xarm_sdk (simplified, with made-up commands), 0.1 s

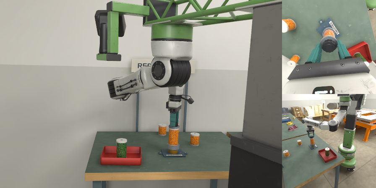R 683 -301 1025, 0 0 -100, -62 78 0, 52. Base. Camera -386 524 1376, 86 -49 -15, -49 -87 3
arm.set_servo_cartesian([683.2, -300.8, 1025.0, 179.8, 0.0, -141.4])
arm.set_gripper_position(472)
base.move(0.0, 0.0, 0.0)

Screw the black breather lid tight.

arm.set_servo_cartesian([683.6, -300.7, 1024.9, 179.8, 0.0, -115.9])
arm.set_gripper_position(110)
base.move(0.2, 0.0, 0.0)
